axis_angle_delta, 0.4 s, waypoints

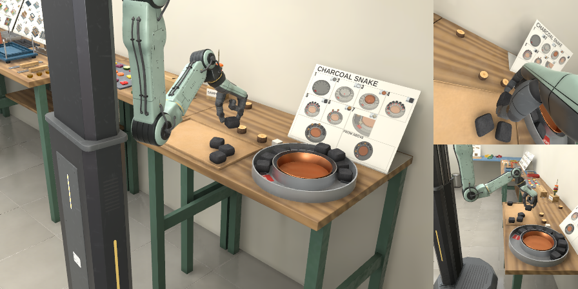R 504 130 112, 0 1 -100, 96 -26 -1, 25, tips 20 26 149, 19 87 150, 8 53 77, -13 50 69. Base. Camera -647 -1196 836, 57 70 -43, 78 -63 3

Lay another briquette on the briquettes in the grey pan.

position: 5.7 -8.1 -0.1; rotation: -0.04 -0.01 -1.00 13.3; gripper: 1.1; thumb: 0.1 1.5 -0.3; index: 0.2 -1.3 -0.2; middle: 0.0 0.1 -0.1; ring: 0.0 0.1 -0.1
base: 0.0 0.0 0.0
